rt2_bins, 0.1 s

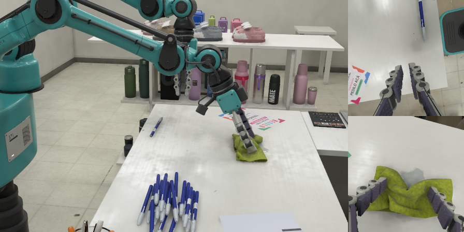R 872 -168 936, 48 -1 -88, 0 -100 1, 90. L 658 45 1009, 1 -11 -99, -100 0 0, 15. Camera 802 -1242 1402, -12 93 -35, 99 13 1

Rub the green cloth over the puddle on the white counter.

0 129 120 128 128 128 128 60 128 128 128 128 128 128 222
